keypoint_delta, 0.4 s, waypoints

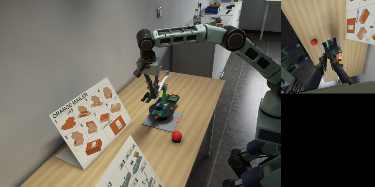R 37 569 1007, 11 96 26, -90 -1 43, 11. Base. Camera 865, -2 50 86, 100 4 0

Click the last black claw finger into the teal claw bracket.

R500505500489500505510500495 B501500500
